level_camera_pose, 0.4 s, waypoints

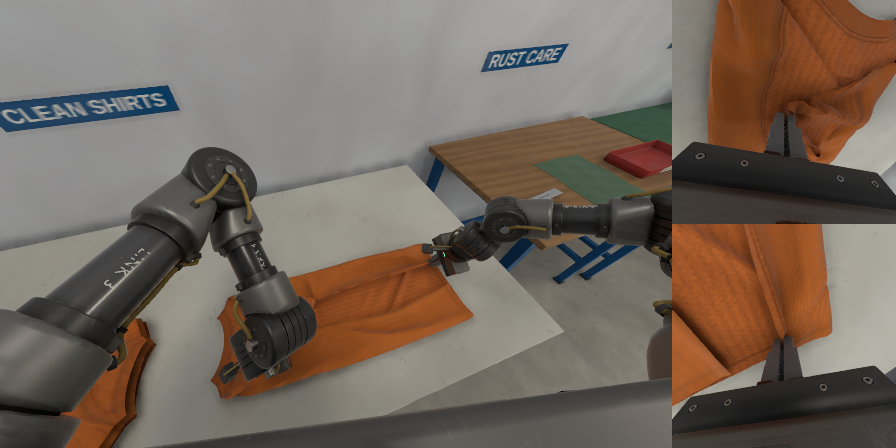R 305 632 407, -11 94 32, -21 -34 92, 3. L -137 622 173, -5 95 30, -36 -30 88, 3. Base. Head -6 48. Camera 660, 0 74 67, 100 0 0
R576658352489594532479466592003 L466655293495595530464470588003 B500500500 E500500

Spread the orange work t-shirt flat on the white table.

R576658352489594533479465591009 L464656293496595531476469592018
